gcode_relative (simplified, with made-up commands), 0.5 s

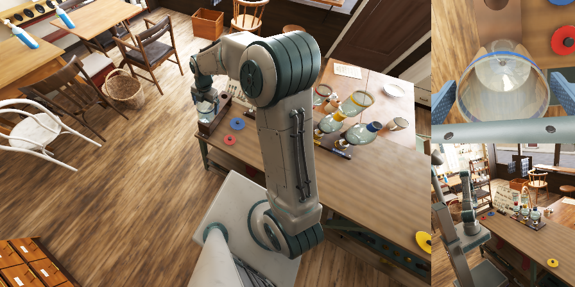R 364 473 969, 0 0 -100, 0 -100 0, 110. Base. Camera -23 183 1520, 39 23 -89, 52 -86 0

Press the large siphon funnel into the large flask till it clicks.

G91 G1 X-0.1 Y0.2 Z-14.2 A0.1 B-0.2 C0.0 S110.0
